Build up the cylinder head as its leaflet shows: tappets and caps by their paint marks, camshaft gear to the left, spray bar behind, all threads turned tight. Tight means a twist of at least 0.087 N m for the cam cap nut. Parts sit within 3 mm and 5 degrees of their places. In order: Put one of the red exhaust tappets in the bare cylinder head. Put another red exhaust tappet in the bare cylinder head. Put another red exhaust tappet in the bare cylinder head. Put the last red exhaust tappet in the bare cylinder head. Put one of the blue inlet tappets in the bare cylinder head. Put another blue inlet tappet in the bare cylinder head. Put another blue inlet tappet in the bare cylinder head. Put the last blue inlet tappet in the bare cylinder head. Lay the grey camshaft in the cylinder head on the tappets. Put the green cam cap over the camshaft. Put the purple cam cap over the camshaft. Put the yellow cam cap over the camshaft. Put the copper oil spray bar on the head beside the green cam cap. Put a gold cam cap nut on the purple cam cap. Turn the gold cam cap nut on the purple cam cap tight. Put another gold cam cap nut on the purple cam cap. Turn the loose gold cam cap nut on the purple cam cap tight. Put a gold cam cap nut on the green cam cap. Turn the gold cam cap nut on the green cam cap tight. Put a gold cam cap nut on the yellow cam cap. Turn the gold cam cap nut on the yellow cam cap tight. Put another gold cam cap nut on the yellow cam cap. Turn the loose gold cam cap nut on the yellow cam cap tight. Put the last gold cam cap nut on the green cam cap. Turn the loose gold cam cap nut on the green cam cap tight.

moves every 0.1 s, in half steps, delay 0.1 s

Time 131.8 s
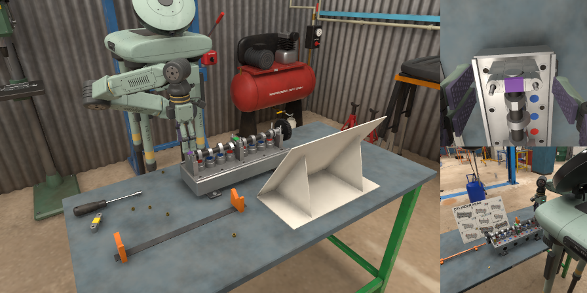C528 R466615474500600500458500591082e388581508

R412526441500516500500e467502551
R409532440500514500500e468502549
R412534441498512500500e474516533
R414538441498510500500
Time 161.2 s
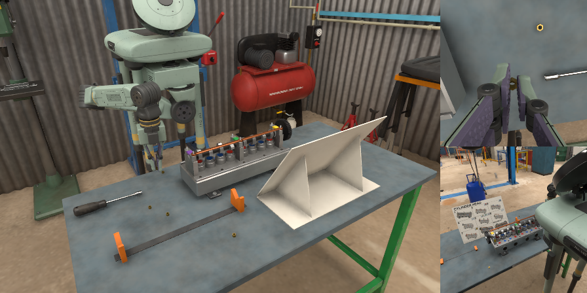C528 R445628465500600499406499465006e377588521

R571438554502472500500e527460479
R569442552502474500500e528462476
R567450553502474498500e530468474
R559466546502474498500e528476474
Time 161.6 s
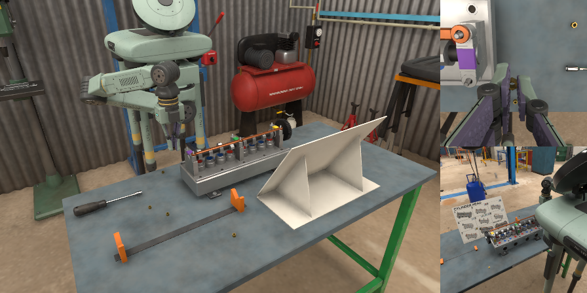C528 R459615476499600499415499448006e382580517

R545492532502474500500
R528514521502474500500
R514526510502482498500
R505526503
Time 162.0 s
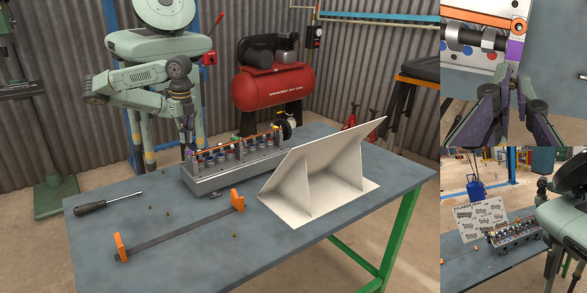C528 R468615483500600500426500433006e386578512

R500516500
R500506500500500500500
hold
hold
hold
